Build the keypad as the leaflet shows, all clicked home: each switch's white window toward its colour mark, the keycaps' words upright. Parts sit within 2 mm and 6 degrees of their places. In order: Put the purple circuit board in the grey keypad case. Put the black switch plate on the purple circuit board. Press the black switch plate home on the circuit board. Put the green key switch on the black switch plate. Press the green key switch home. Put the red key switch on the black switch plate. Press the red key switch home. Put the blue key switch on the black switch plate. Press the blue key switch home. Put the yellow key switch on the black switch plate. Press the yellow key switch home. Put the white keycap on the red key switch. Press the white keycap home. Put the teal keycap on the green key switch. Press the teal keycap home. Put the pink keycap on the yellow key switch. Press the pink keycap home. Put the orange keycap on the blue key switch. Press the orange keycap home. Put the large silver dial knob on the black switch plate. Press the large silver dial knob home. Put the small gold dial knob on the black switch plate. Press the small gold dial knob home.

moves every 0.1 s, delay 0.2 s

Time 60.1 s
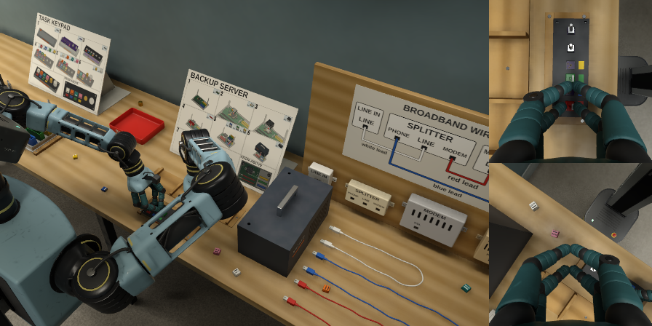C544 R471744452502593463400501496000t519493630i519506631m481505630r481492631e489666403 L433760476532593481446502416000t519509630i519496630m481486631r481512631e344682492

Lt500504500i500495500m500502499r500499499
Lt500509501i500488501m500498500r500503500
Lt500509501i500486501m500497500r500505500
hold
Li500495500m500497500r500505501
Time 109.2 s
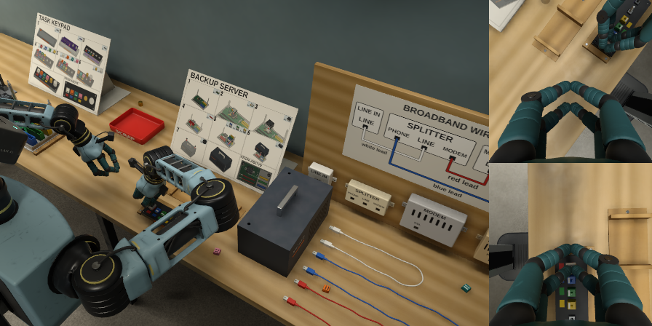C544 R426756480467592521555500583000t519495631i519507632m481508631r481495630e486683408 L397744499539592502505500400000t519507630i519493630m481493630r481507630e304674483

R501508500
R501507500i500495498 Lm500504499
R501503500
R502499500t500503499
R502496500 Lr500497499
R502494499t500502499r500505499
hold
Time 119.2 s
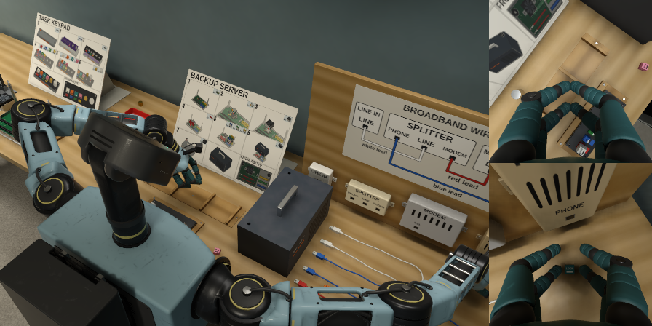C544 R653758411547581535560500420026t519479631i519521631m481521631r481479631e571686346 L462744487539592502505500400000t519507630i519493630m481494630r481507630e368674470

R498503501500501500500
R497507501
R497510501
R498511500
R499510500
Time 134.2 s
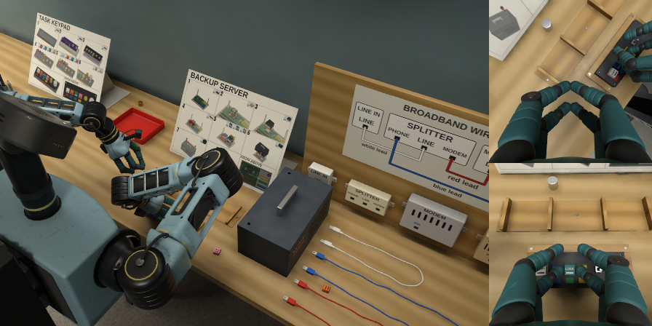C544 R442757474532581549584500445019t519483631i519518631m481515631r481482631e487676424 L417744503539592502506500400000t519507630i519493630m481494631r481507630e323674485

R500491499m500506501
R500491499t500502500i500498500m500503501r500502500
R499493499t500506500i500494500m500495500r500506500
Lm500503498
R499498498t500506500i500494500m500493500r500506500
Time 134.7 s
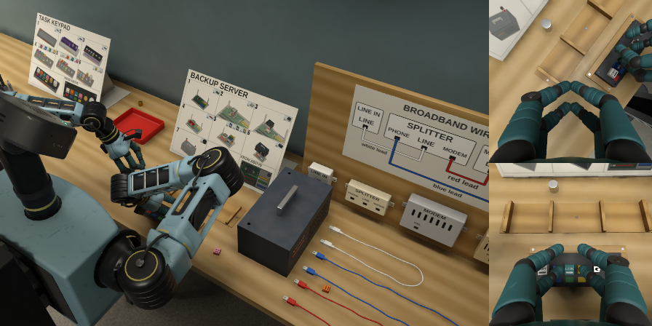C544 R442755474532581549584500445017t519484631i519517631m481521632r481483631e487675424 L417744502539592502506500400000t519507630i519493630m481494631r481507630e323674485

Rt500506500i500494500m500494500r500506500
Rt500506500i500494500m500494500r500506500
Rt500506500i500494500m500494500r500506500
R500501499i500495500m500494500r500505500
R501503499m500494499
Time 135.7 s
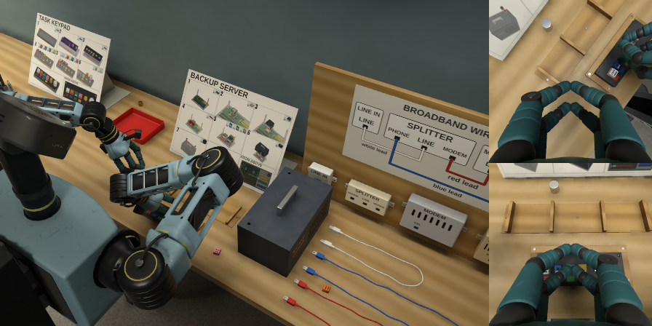C544 R441755474532581549584500445000t519495632i519507632m481508631r481494631e487675424 L417744502539592502506500400000t519507630i519493630m481494630r481507630e323674485

R503510499m500494498
hold
Rt500505498i500493497
hold
Rt500504498
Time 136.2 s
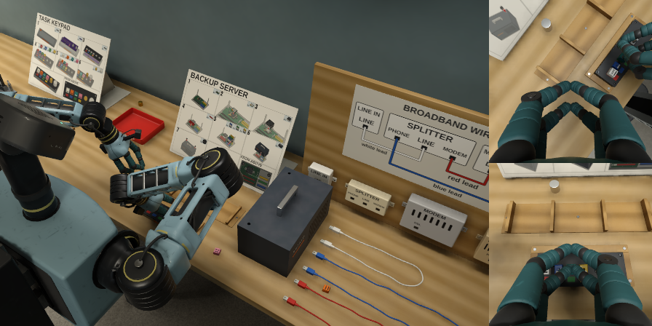C544 R441755474532581550584501445000t519495632i519507632m481508632r481495630e487675424 L416744502539592503506500400000t519507630i519493630m481494630r481507630e323674485

R503506498
R502501497i500494497
R502498497t500504498
R501496497
R501495498t500501498i500495497m500495498
Rr500505498
Rt500502498r500505498
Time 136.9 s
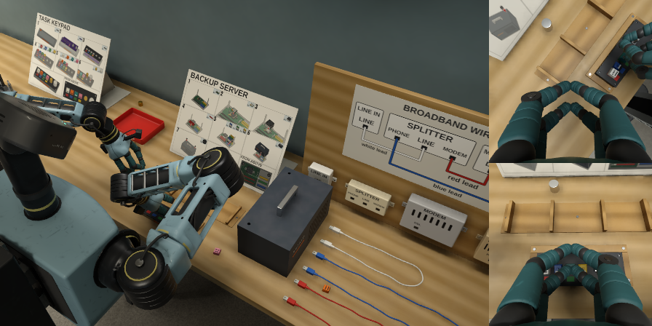C544 R441755474531581549584501445000t519495632i519507632m481507631r481494631e488675424 L417744503539592502506500400000t519507630i519493630m481494630r481507630e323674485

hold
hold
R501499499
R500494498t500502499
R500487498m500496498
R500475498500501500500t500497500i500501499m500500499r500499499
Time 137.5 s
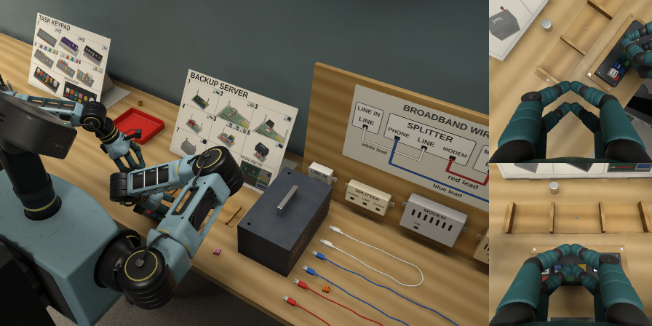C544 R441754474532581549584500445000t519494631i519507631m481508631r481495631e488674424 L417744503539592502506500400000t519507630i519493630m481494630r481507630e323674485

R502465498500503500500t500489500i500510500m500508499r500490500 Lm500504498
R511455493500509500500t500483500i500516500m500513499r500484500
R522452486499515501500m500513500r500485500e515474485 L502500497i500503499m500504499
R537459477499522501500t500492500r500490500 L511501489500501500500t500503500i500498500m500499500r500501500
R550470469498527501500t500498500m500504500 L522502478500502500500t500512501i500489501m500490501r500510501
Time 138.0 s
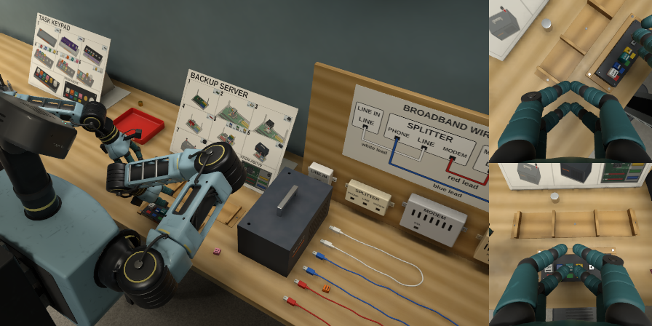C544 R442744473534581548582500443012t519485631i519513631m481513631r481488631e490669422 L417744503539592502506500400000t519507630i519493630m481494630r481507630e323674485

R558480464498531501500i500501500m500501500 L535503466500504500500t500517501i500483501m500484501r500516501
R562485462498534501500t500501500 L544504457500506500500
R563488461498536502500 L550505451500508499500t500507500i500491500r500509500e554490517
R563489461498538502500i500499500 L553505448500509499500r500503500
R563489461498541502500 L554505446500510499500
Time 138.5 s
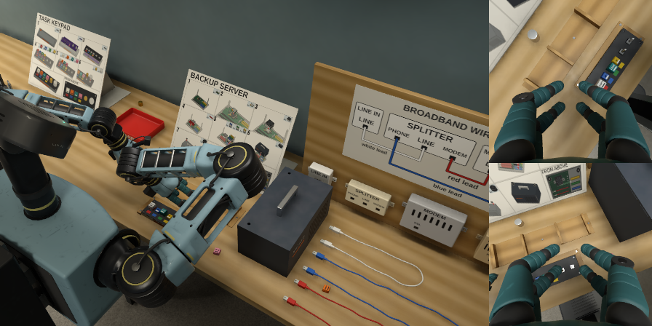C544 R459732463545583534560501420029t519477631i519522631m481522631r481479631e501662412 L424745496539592501503500400020t519519631i519483631m481484631r481517631e332672489

R563489461498543502500t500501500i500499500e527499461 L555505446500511499500t500499500i500501500
R564489462499544502500e523494459 L555506446500511499500m500501500
R564489462499545502500e519490457 L555506446499511499500
R564488462500546502500e518494455 L554506446499511499500t500499500
R563488461500546502500e517500455 L554505446499511498500t500499500i500501500r500499500
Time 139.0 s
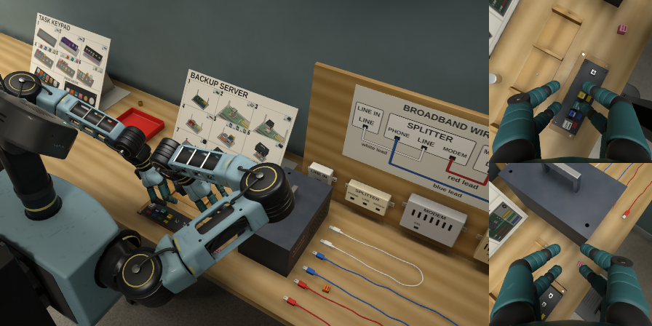C544 R488727446552585502503500400027t519479631i519521631m481521631r481478631e514661395 L449748473539592496488500401028t519522631i519478631m481478632r481522631e358670494

R563488461501547502500 L553505447500510498500
R564489461501547502500 L552505449500509498500
R564489461501547502500 L547506453500508499500
R564489461501546502500 L541507459500506499500
R564489461501545501500 L533511467500505498500
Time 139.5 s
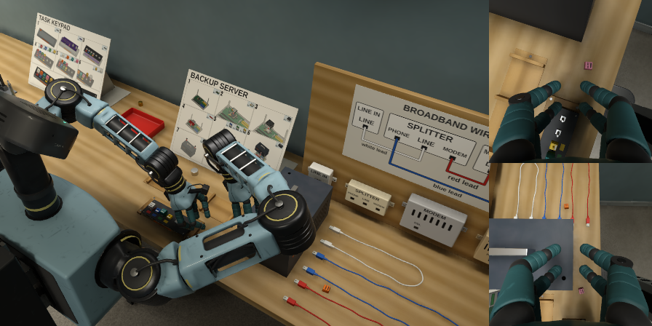C544 R514722430540588472442500418026t519479631i519521631m481521631r481478631e521661376 L471751452538592490474500404026t519521631i519479631m481479631r481521631e386673489

R564489460502544500500 L525515475
R564492460502542500500e502507477 L515517485
R561499461502541499500 L507516493500501499500
R551519468501539499500 L501511498
R538540476501537499500
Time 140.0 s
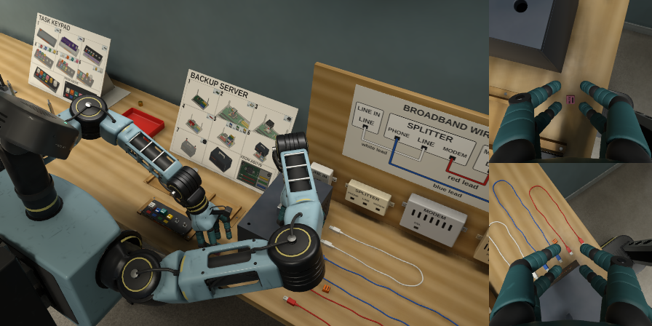C544 R537718416516589458407499463026t519479631i519521631m481521631r481478631e524666362 L484755439538592487467500405026t519521631i519479631m481479631r481521631e401679480

R522558485501534499500
R511566492501531498500
R504565496502527498500
R500561498502522498500
R499553498502517498500
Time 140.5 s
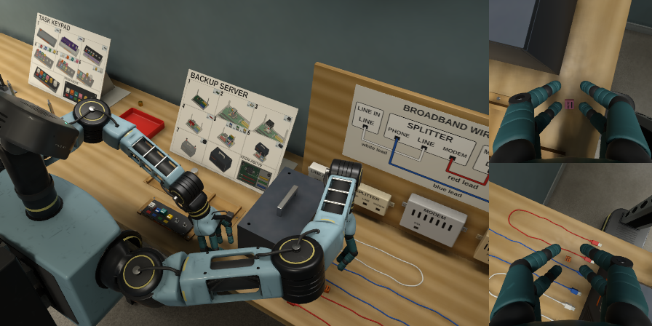C544 R555733406490590458402498519026t519479631i519521631m481521631r481478631e525672361 L486759438538592487467500406026t519521631i519479631m481479631r481521631e402681479

R499545498501513498500
R499535499
R499526499
R499516500
R499507499501501499500
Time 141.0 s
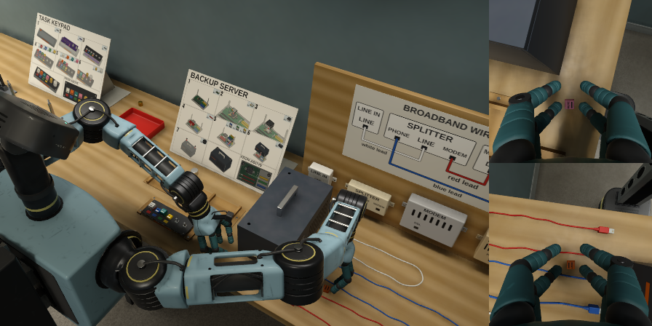C544 R555755405482591463410499543026t519479631i519521631m481521631r481478631e526680364 L486759438538592487467500406026t519521631i519479631m481479631r481521631e402680479

hold
hold
R498499500500500500500
hold
hold
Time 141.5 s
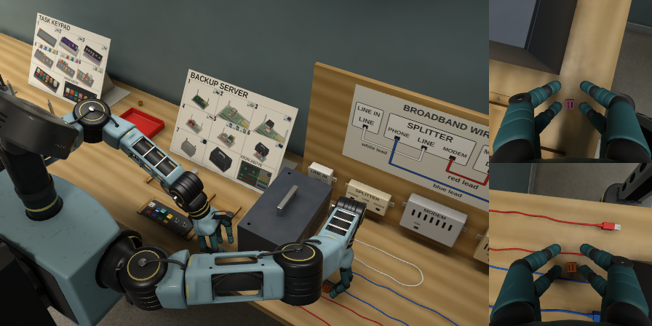C544 R555759405482591464410500544026t519479631i519521631m481521631r481478631e526681365 L486759438538592487467500406026t519521631i519479631m481479631r481521631e402680479

L498503501500499500500
R499499499 L498507502
L498510502
L498511501
L498510501
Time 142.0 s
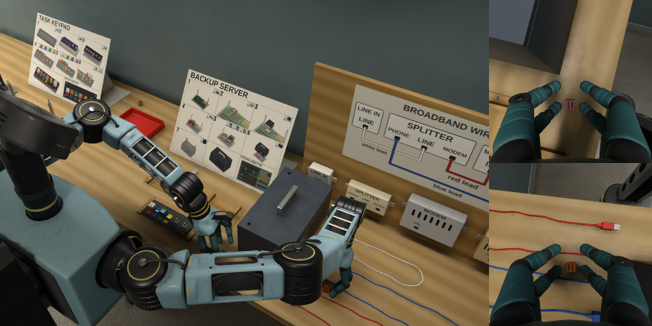C544 R555759405482591463410499544026t519479631i519521631m481521631r481478631e526681365 L486759438538592487467500405026t519521631i519479631m481479631r481521631e402681479

L498508500
L499505500
L499503499500500499500
hold
Lt500495500i500506500m500506500r500495500
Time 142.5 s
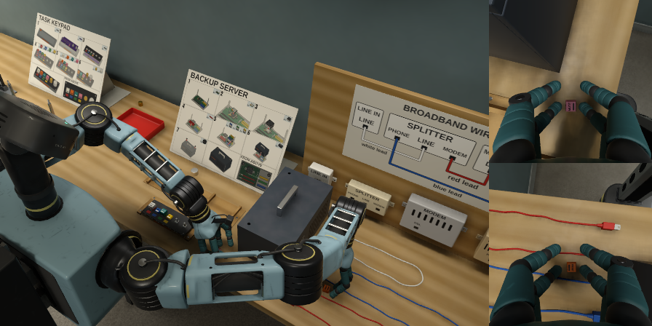C544 R555759405482591463410499544026t519479631i519521631m481521631r481478631e526681365 L485763439538592487468500405026t519521631i519479631m481479631r481521631e402683479

hold
Lt500495500i500506500r500495500
Lt500495500i500506500m500506500r500495500
Lt500495500i500506500m500506500r500495500
Lt500495500i500506500m500506500r500495500
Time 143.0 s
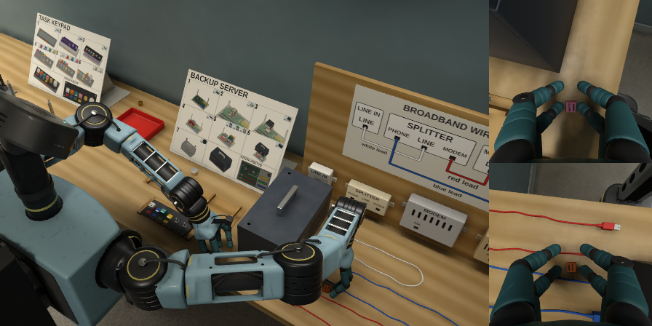C544 R555759405482591463410499544026t519479631i519521631m481521631r481478631e526681365 L485764439539591487468500405016t519517631i519484631m481483632r481517631e402683479

Lt500495500i500506500m500502500r500499500
Lt500495500i500506500m500502499
Lt500495500i500506500
Li500502500m500504499r500498500
Lt500497498i500505497m500509497r500493497
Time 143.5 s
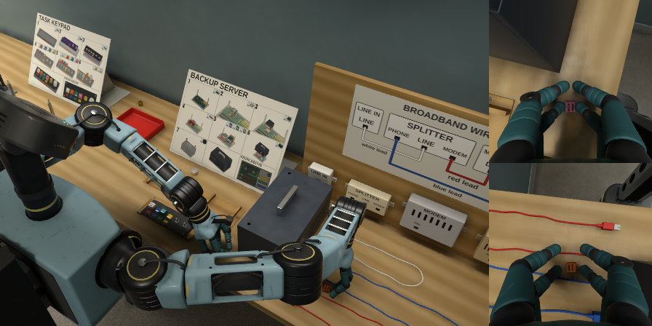C544 R555759405482591463410499544026t519479631i519521631m481521631r481478631e526681365 L485764439539591487468501405001t519509631i519492631m481485632r481515632e402683479

Lt500496497i500507495m500512496r500490496
Li500508496r500490496
L499499500t500499499i500503498m500507498r500494498
L498495500i500503499
L497483501
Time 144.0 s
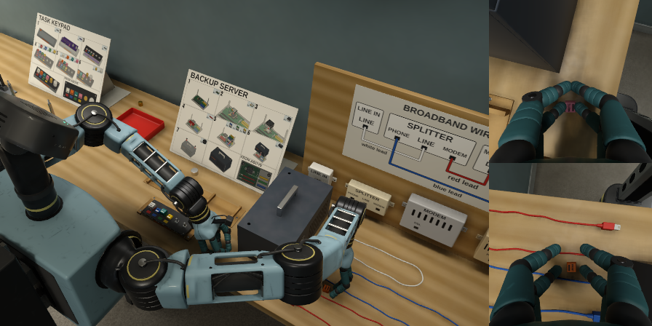C544 R555759405482591463410499544026t519479631i519521631m481521631r481478631e526681365 L485764439539591487468500405000t519507630i519495630m481486632r481514631e402683479

L493470504500501500500
L480463514500503500500
L465465526500506500500e463478524
L451472536500509500500e447481530
L443480542500511500500e437487530
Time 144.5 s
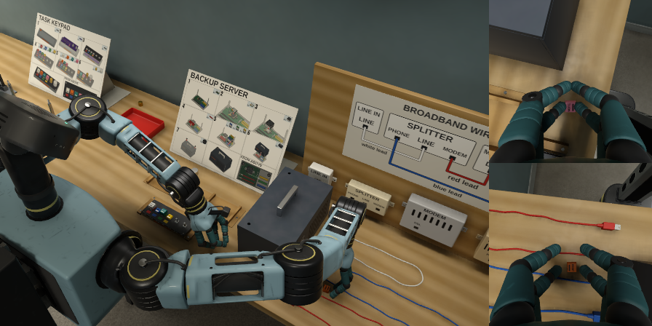C544 R555759405482591463410499544026t519479631i519521631m481521631r481478631e526681365 L482755441539591487466500406000t519508630i519494630m481486632r481514631e399679481

L440486544499512501500e433493526
L441490544499512501500
L446495540500511501500
L453502535500509501500
L464512526500507501500
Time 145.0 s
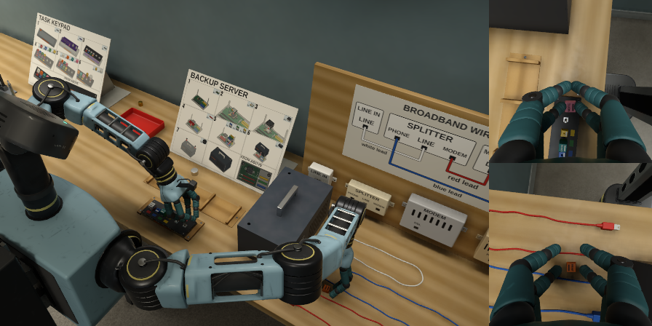C544 R555759405482591463410499544026t519479631i519521631m481521631r481478631e526681365 L460747458537591480452500412000t519508630i519494630m481486632r481514631e374673493

L476520517500505501500
L486522509
L493519504
L497512501
L498506500
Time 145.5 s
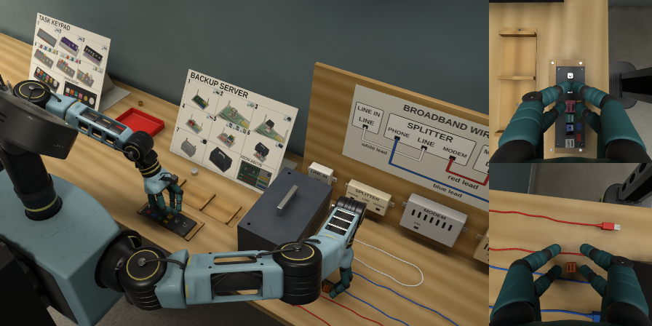C544 R555759405482591463410499544026t519479631i519521631m481521631r481478631e526681365 L448753466535591478445500416000t519508630i519494630m481486632r481514631e359677495

hold
hold
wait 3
L498501500
L498503500501499500500
L498505501
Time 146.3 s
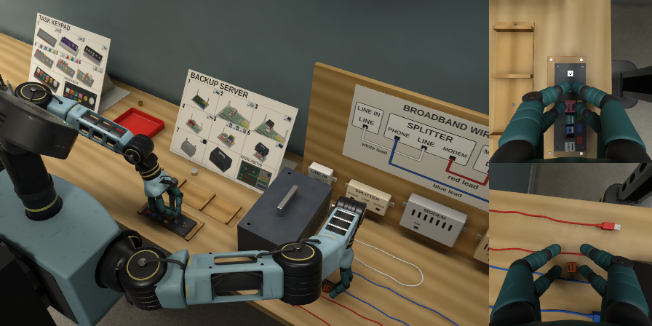C544 R555759405482591463410499544026t519479631i519521631m481521631r481478631e526681365 L448755467534591478445500416000t519508630i519494630m481486632r481514631e359678495

L498505500
L499505500
L499504500
L499503500
hold
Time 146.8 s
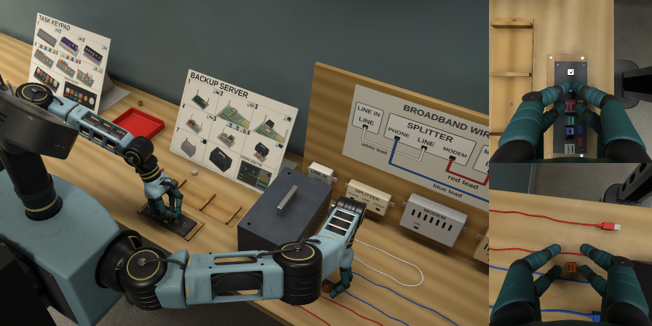C544 R555759405482591463410499544026t519479631i519521631m481521631r481478631e526681365 L448757467534592479446501416000t519508630i519494630m481486632r481514631e359679495

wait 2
Lt500499500i500502499m500506498r500495498
Lt500504500i500496500m500502498r500499499
Lt500509501i500489501m500497500r500503500
Lt500510501i500487501m500495500r500505500
Lm500495500
Lt500504500
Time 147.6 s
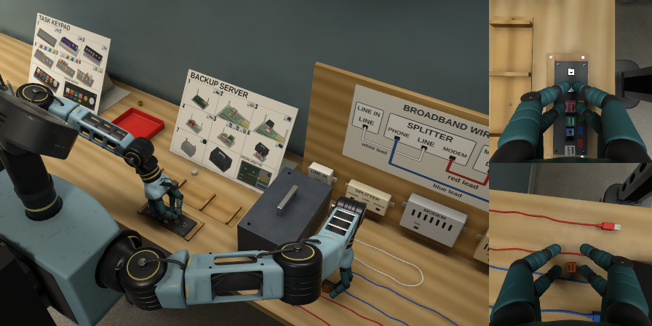C544 R555759405482591463410499544026t519479631i519521631m481521631r481478631e526681365 L448758467534592479446501416000t519509630i519493630m481486631r481515631e359679495

Lm500499500
hold
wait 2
L499498499
L499494499
L499491500
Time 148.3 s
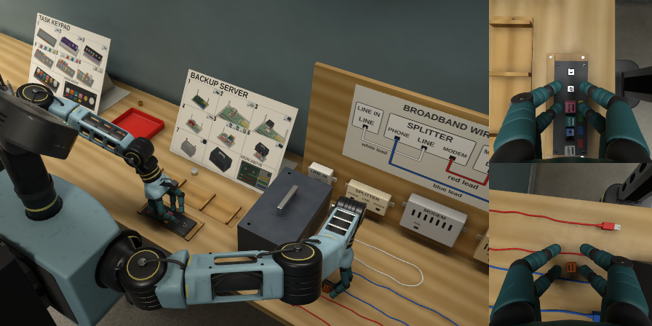C544 R555759405482591463410499544026t519479631i519521631m481521631r481478631e526681365 L448758467534592479446501416021t519519631i519481632m481481632r481519631e359679495

L498491500
L498493500
hold
hold
hold
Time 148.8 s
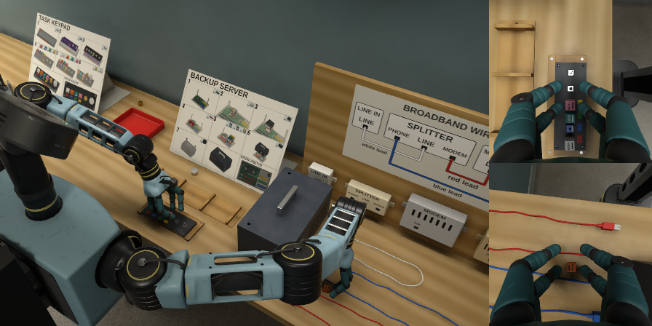C544 R555759405482591463410499544026t519479631i519521631m481521631r481478631e526681365 L447755467534591479446501416021t519519631i519481632m481481632r481519631e358678495

Lt500495500i500506500m500506500r500495500
hold
Lt500495500i500506500m500506500r500495500
Lt500495500i500506500m500506500r500495500
Lt500495500i500506500m500506500r500495500
Lt500495500i500506500m500506500r500495500
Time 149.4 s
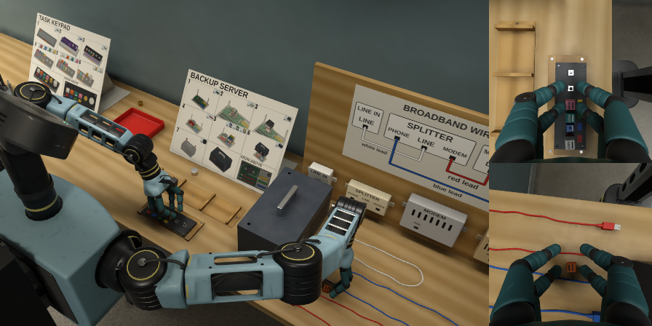C544 R555759405482591463410499544026t519479631i519521631m481521631r481478631e526681365 L448755467534592479446501416012t519514631i519486632m481486632r481515631e358678495

Lt500495500i500506500m500506500r500495500
Lt500495500i500505500m500505500r500495500
Lt500495500r500495500
Lt500495498i500508496m500508496r500493497
Lt500491496i500515493m500514493r500487494
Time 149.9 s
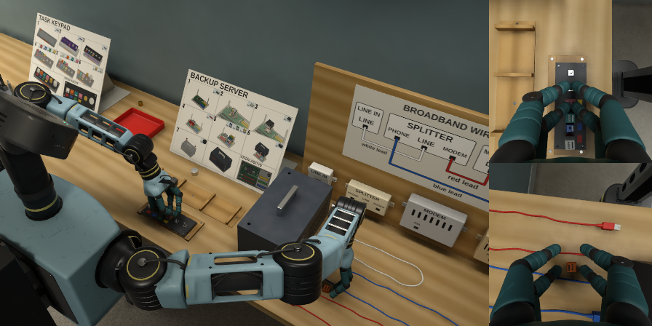C544 R555759405482591463410499544026t519479631i519521631m481521631r481478631e526681365 L448755467534592479446501416000t519508631i519493632m481493632r481509631e358678495

L499500499t500496498i500507497m500506497r500495498
L500501499t500496498i500507497m500506497r500494497
L500503499i500506497
L499504500t500497498
L499505500r500495498
L499506500m500505498
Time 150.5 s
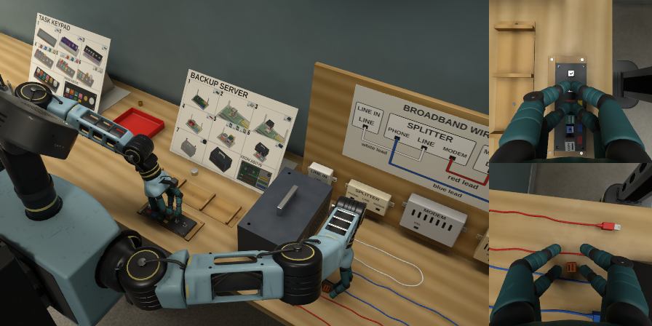C544 R555759405482591463410499544026t519479631i519521631m481521631r481478631e526681365 L448755467534591479446501416000t519506631i519494632m481495631r481507631e359678495

L499508499
L499509500
L499510500t500497499i500505498r500495498
Lm500504498
Lr500495498
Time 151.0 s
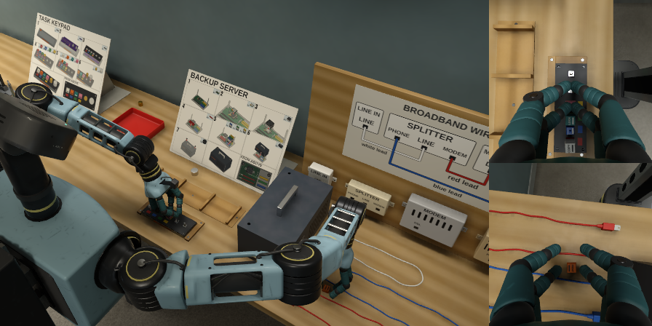C544 R555759405482591464410499544026t519479631i519521631m481521631r481478631e526681365 L448756467534592479446501416000t519506631i519494631m481495631r481508631e359679495

L498509500
Lm500503499
L498506500r500495499e501500500
L497502500t500497498i500504497
L497498501r500496499
L497496501t500498499
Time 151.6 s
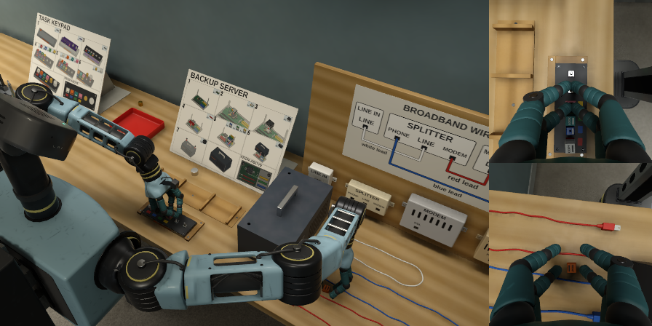C544 R555759405482591464410499544026t519479631i519521631m481521631r481478631e526681366 L448756467534592479446501416000t519507631i519494631m481495630r481508630e360679495

L498495500t500498499
L498495499
hold
Lt500498499
hold
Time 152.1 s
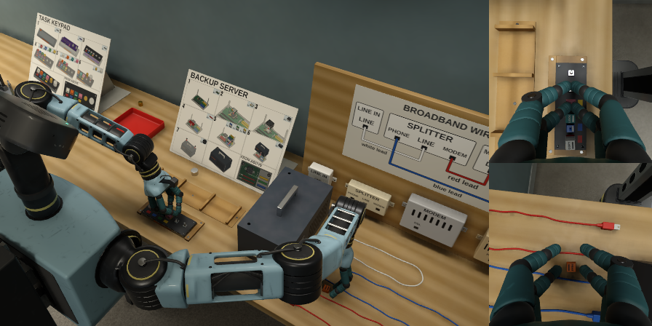C544 R555759405482591463410500544026t519479631i519521631m481521631r481478631e526681365 L448755467534592479446501416000t519507630i519494630m481495631r481508630e359678495

hold
R498502500
R498506501500500499500
R498509501
R498510500
R498509500 Li500504498
